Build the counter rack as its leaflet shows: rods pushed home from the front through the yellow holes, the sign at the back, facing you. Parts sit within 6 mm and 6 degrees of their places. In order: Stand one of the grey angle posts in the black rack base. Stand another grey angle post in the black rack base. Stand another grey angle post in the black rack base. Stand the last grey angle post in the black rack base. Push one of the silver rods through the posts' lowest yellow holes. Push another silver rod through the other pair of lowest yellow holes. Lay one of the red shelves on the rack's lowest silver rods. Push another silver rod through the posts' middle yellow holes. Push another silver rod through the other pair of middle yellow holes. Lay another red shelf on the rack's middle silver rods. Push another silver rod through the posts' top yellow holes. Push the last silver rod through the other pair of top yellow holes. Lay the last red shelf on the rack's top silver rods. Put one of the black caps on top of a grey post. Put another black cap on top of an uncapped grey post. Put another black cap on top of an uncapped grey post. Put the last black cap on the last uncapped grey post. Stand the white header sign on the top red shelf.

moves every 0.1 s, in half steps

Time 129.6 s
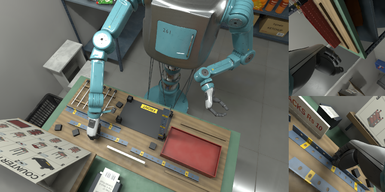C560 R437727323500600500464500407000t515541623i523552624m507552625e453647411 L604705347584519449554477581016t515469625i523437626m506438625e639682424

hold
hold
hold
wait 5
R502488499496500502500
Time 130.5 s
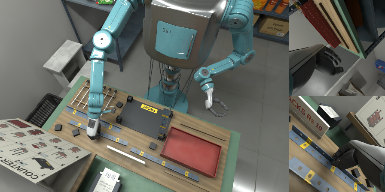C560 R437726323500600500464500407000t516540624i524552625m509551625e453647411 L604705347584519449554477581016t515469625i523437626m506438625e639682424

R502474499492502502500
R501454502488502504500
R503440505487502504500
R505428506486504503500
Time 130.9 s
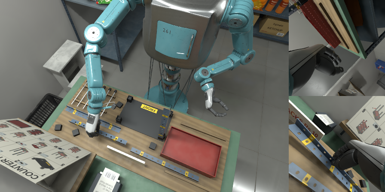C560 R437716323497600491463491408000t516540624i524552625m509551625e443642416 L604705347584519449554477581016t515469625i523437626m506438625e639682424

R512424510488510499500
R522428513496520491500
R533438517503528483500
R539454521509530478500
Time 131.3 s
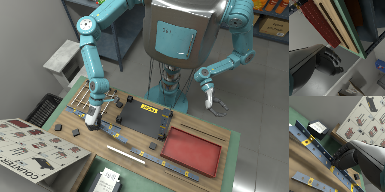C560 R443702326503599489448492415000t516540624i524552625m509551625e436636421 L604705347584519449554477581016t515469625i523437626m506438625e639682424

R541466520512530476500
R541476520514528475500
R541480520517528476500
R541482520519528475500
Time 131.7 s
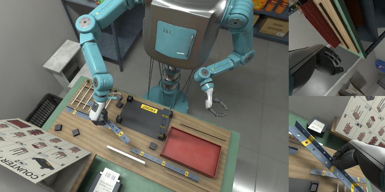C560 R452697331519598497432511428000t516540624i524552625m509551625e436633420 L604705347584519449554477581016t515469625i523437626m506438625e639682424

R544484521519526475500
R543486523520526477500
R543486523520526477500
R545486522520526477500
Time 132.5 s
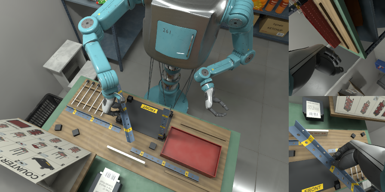C560 R472691342552585510421552467000t516540624i524552625m509551625e441632414 L604705347584519449554477581016t515469625i523437626m506438625e639682424

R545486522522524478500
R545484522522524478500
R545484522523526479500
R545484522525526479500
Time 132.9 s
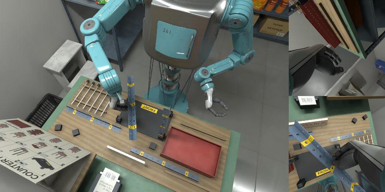C560 R482688346567573512427568491000t516540624i524552625m509551625e443632412 L604705347584519449554477581016t515469625i523437626m506438625e639682424

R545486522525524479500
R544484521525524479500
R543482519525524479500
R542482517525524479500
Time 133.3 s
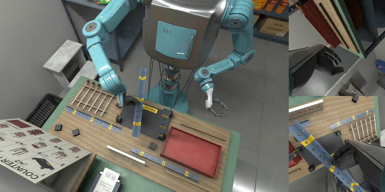C560 R492684351579560511439577517000t516540624i524552625m509551625e446634411 L604705347584519449554477581016t515469625i523437626m506438625e639682424

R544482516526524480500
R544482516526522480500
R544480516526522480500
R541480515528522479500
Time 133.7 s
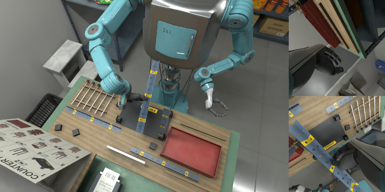C560 R501680354588546507455579541000t517540624i524552625m509551625e448636410 L604705347584519449554477581016t515469625i523437626m506438625e639682424

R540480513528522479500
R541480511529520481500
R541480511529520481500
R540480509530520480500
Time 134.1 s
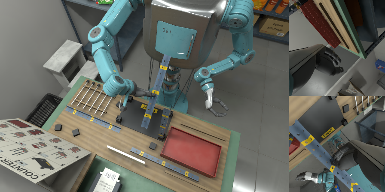C560 R510675356594533501474573563000t517540624i524552625m509551625e450639409 L604705347584519449554477581016t515469625i523437626m506438625e639682424

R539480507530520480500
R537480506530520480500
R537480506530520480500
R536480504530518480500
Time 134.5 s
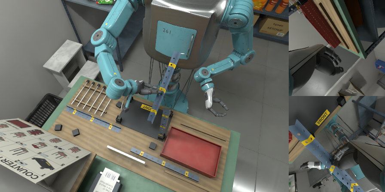C560 R518671357598521493494559581000t517540624i524552625m509551625e453643409 L604705347584519449554477581016t515469625i523437626m506438625e639682424

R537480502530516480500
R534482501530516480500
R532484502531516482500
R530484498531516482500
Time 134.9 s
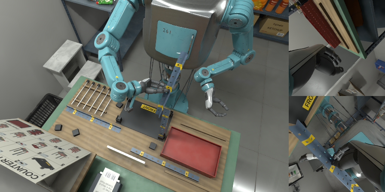C560 R525666357598510485510538592000t517540624i524552625m509551625e456647409 L604705347584519449554477581016t515469625i523437626m506438625e639682424

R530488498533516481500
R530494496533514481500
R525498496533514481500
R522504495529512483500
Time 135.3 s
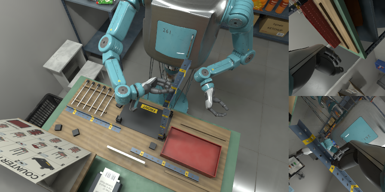C560 R531665356597503476524513596000t517540624i524552625m509551625e459652410 L604705347584519449554477581016t515469625i523437626m506438625e639682424

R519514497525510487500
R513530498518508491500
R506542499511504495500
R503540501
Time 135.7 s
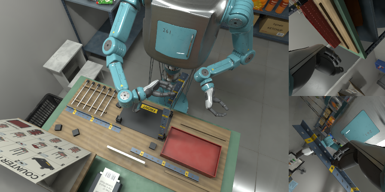C560 R533672355596500472528500596000t517540624i524553625m508550625e463657412 L604705347584519449554477581016t515469625i523437626m506438625e639682424

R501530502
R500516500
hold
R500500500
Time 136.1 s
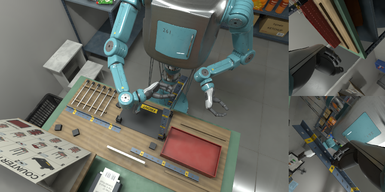C560 R534675356596500472528500596000t517540624i524553625m508550625e465658411 L604705347584519449554477581016t515469625i523437626m506438625e639682424

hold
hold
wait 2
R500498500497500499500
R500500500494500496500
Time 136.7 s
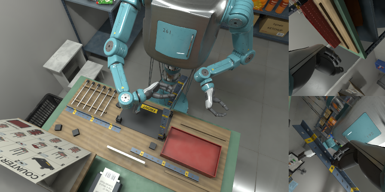C560 R533675356596500472528501596000t517540624i524553625m508550625e464658411 L604705347584519449554477581016t515469625i523437626m506438625e639682424

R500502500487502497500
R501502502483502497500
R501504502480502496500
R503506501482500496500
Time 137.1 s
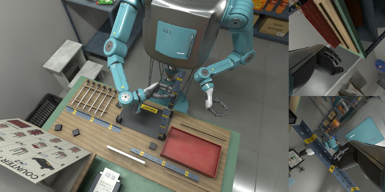C560 R534676356595494471530512595000t517540624i524553625m508550625e464659413 L604705347584519449554477581016t515469625i523437626m506438625e639682424

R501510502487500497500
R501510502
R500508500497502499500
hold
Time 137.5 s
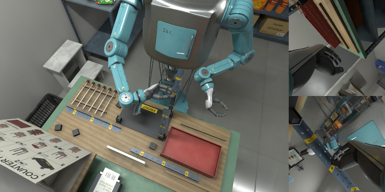C560 R534677356595491471530516594000t517540624i524553625m508550625e464660413 L604705347584519449554477581016t515469625i523437626m506438625e639682424

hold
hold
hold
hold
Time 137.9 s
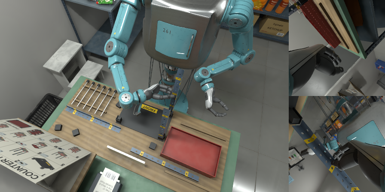C560 R534677356595491471530516594000t517540624i524553625m508550625e464660413 L604705347584519449554477581016t515469625i523437626m506438625e639682424

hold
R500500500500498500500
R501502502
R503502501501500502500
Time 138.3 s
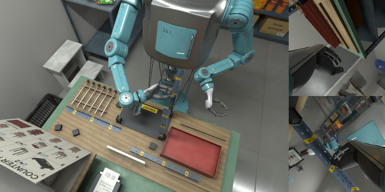C560 R534678356595491472530516594000t517540624i524553625m508550625e465660413 L604705347584519449554477581016t515469625i523437626m506438625e639682424

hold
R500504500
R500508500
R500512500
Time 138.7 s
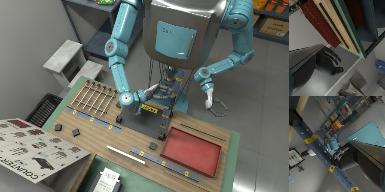C560 R534679356595492471530515594000t517540624i524553625m508550625e465660413 L604705347584519449554477581016t515469625i523437626m506438625e639682424

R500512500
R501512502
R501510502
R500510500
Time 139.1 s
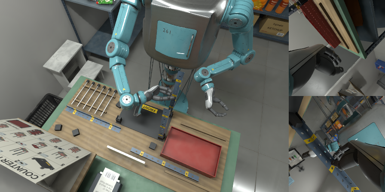C560 R534681356595492471530515594000t517540624i524553625m508550625e466661413 L604705347584519449554477581016t515469625i523437626m506438625e639682424

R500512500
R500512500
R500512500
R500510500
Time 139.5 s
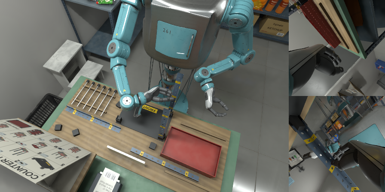C560 R534684356595492471530515594000t517540624i524553625m508550625e467661412 L604705347584519449554477581016t515469625i523437626m506438625e639682424

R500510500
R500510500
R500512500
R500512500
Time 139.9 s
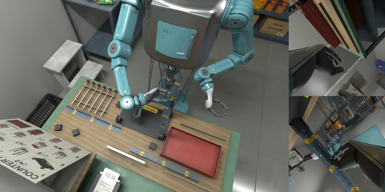C560 R534687356595492471530515594000t517540624i524553625m508550625e469661412 L604705347584519449554477581016t515469625i523437626m506438625e639682424

R500510500
R500510500
R500510500
R500508500
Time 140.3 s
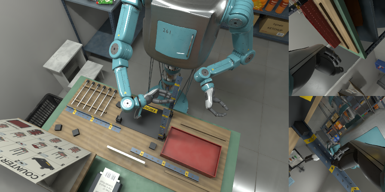C560 R534689356595492471530515594000t517540624i524553625m508550625e470661411 L604705347584519449554477581016t515469625i523437626m506438625e639682424

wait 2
Rt501516494i498493497m498492496
Rt500505498i499498499m499497498
Rt500499500i500501500m500501500
Rt500499500i500501500m500501500
Rt500499500i500502500m500502500
Rt500498500i500502500m500502500
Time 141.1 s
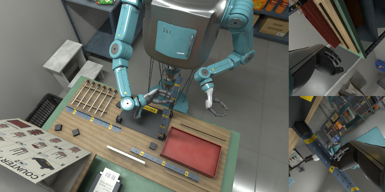C560 R534689356595492471530516594001t517538624i524555625m509552625e471661411 L604705347584519449554477581016t515469625i523437626m506438625e639682424

Rt500494500i500506500m500507499
Rt499492500i500507500m499510500
Rt499495500m499508500
Rt499498500m498504500
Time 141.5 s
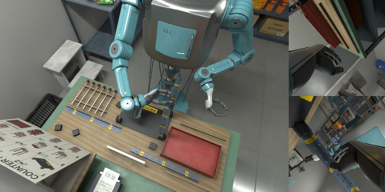C560 R534689356595492471530515594014t517532624i524561625m508560625e471661411 L604705347584519449554477581016t515469625i523437626m506438625e639682424

Rt499500500m499501500
Rm499500500
hold
hold
R498500501
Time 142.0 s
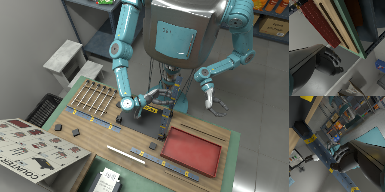C560 R534689356595492471530515594016t516531624i524562625m507562625e471661411 L604705347584519449554477581016t515469625i523437626m506438625e639682424

R492500502
R482502504
R470502511
R460504513
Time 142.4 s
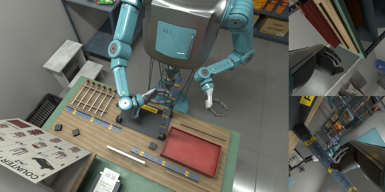C560 R531689357595492471530515594016t516531624i524562625m507562625e468662413 L604705347584519449554477581016t515469625i523437626m506438625e639682424

R463504512
R475502508
R487500504
hold
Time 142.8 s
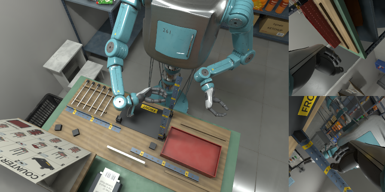C560 R524690359595492471530515594016t516531624i524562625m507562625e465662415 L604705347584519449554477581016t515469625i523437626m506438625e639682424

hold
hold
B500501496
B499505485
B498510469
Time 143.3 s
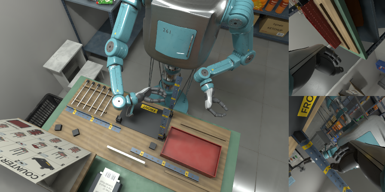C560 R524690359595492470531515594016t516531624i524562625m507562625e465662416 L603705346584519449555477581016t515469625i523437626m506438625e639682422

B497515454
B497519443
B497522435
B497523432
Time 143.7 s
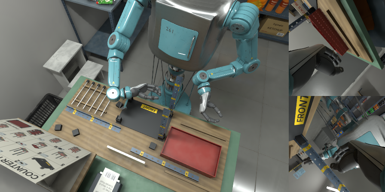C560 R516690363588492454547516587016t516531624i524562625m507562625e467662429 L592705336573518435568477570016t515469625i523437626m506438625e641682406

B496523434
B497520440
B497517449
B498513461
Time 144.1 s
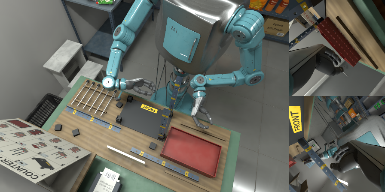C560 R508690368578492438562516577016t516531624i524562625m507562625e473662442 L578705328560519422580477556016t515469625i523437626m506438625e639682387

B499507477
B500502492
hold
hold
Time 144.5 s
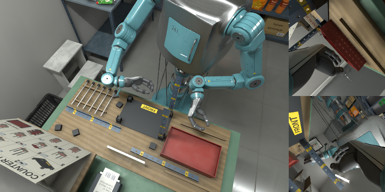C560 R506690370576492435565515574016t516531624i524562625m507562625e474662445 L575705327557519420582477553016t515469625i523437626m506438625e638682383

hold
hold
hold
L496500493502500504500
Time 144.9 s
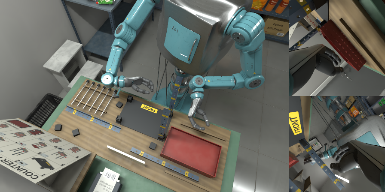C560 R507690370576492435565515574016t516531624i524562625m507562625e474662445 L575705327557519420582477553016t515469625i523437626m506438625e638682383

L492500484504498507500
L486500467504498513500
L479502454508498521500
L472502440512496528500
